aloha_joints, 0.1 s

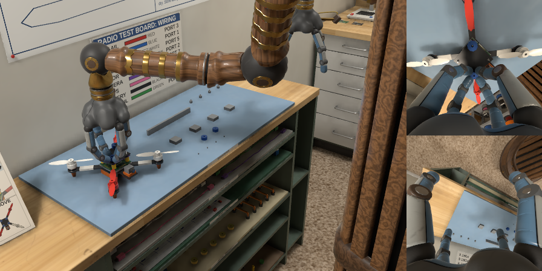R joints 71 46 -89 105 47 -101 -60, 602 -353 1061, 0 0 -100, 0 100 0, 195, tips 0 -110 179, 109 0 179, 0 109 179, -109 0 179. L joints -46 34 91 97 -34 -95 54, 577 388 955, 0 0 -100, 22 -98 0, 15, tips 0 17 179, 17 -1 179, 0 -18 178, -17 1 179. Torso joints 631. Base. Camera -449 736 1598, 73 -47 -49, -55 -83 -3
[-0.801, 0.592, 1.594, 1.691, -0.593, -1.653, 0.936, 0.08, 0.000, 0.017, 0.179, 0.017, -0.001, 0.179, 0.000, -0.018, 0.178, -0.017, 0.001, 0.179, 1.232, 0.796, -1.558, 1.829, 0.814, -1.758, -1.054, 1.00, 0.000, -0.110, 0.179, 0.109, 0.000, 0.179, 0.000, 0.109, 0.179, -0.109, 0.000, 0.179, 0.631, 0.000, 0.000, 0.000]

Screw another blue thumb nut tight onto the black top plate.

[-0.789, 0.492, 1.492, 1.691, -0.486, -1.717, 0.552, 0.00, 0.000, 0.010, 0.175, 0.005, 0.001, 0.173, 0.001, -0.007, 0.172, -0.005, -0.001, 0.172, 1.232, 0.797, -1.557, 1.830, 0.815, -1.759, -1.053, 1.00, 0.000, -0.110, 0.179, 0.109, 0.000, 0.179, 0.000, 0.109, 0.179, -0.109, 0.000, 0.179, 0.630, 0.000, 0.000, 0.000]
